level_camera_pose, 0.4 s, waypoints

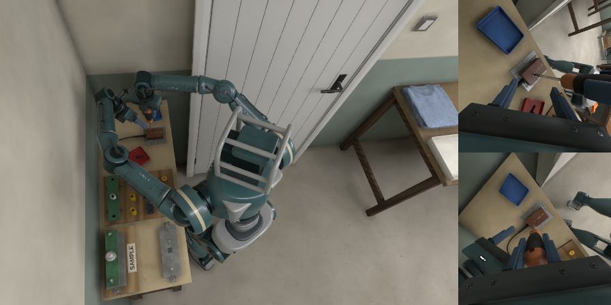R -186 1112 742, 1 100 0, 96 -1 -27, 33. L -233 1198 741, 58 81 -4, 64 -49 -60, 66. Base. Camera 1307, 13 88 46, 99 -15 0
R454778436501600500596499473033 L442800435558581496564451440066 B500500500

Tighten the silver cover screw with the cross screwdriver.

R454779436501600500595499468000
